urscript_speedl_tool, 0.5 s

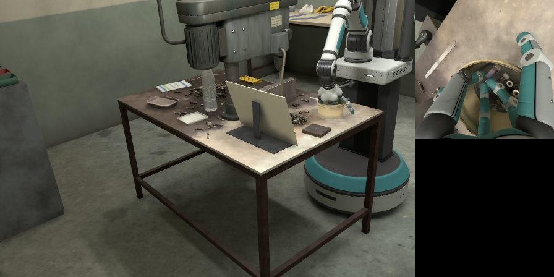R 531 698 1719, 25 89 37, -76 42 -50, 6, tips 0 -11 146, 89 -29 145, 6 9 146, -7 9 146, -89 -29 145. Base. Camera 728, -4 42 91, 100 9 0

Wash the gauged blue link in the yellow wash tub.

speedl(in_tool([0.006, -0.002, -0.002, 0.04, 0.04, 0.19]), a=5)
rq_move(255)
set_thumb([0.000, 0.000, 0.000])
set_index([0.000, 0.000, 0.000])
set_middle([0.000, 0.000, 0.000])
set_ring([0.000, 0.000, 0.000])
set_little([0.000, 0.000, 0.000])
set_base([0.000, 0.000, 0.000])
